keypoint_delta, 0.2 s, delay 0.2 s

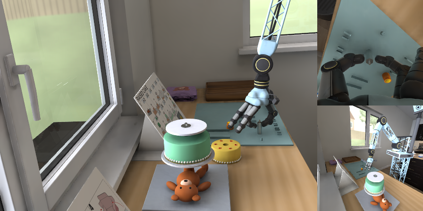R 387 575 1354, -5 100 -2, -93 -6 -35, 27, tips 0 -27 158, 30 124 157, 0 23 160, -30 124 157. Camera 1398, -3 31 95, 100 9 0

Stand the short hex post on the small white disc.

R500502500495499499504500502t500501499i500501500m500500500r500501499
